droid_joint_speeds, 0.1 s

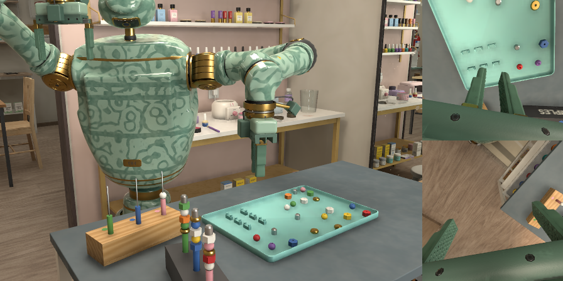R joints 143 23 -93 95 -93 125 -149, 403 -74 389, 0 0 -100, 0 100 0, 110. L joints 122 62 -115 93 131 -101 -16, 512 394 139, -1 -1 -100, 97 24 -2, 20. Torso joints 263. Base. Camera 1378 374 410, -97 -9 -23, -9 100 -1

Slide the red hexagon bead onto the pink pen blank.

[0.00, 0.01, 0.00, 0.00, 0.00, 0.00, -0.01, 0.00, -0.17, 0.36, 0.10, -0.28, -0.11, -0.10, -0.80, 0.82, 0.000, 0.000, 0.000, 0.00]
